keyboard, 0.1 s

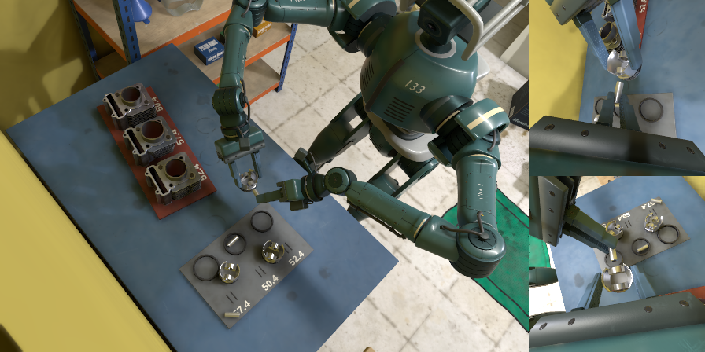R 74 911 486, 30 81 -50, -86 0 -51, 49. L 113 919 433, -77 63 4, 60 71 36, 11. Base. Camera 1866, 11 87 47, 99 -13 0

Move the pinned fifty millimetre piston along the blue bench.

R> x10 L> a1 w3 q1 x11
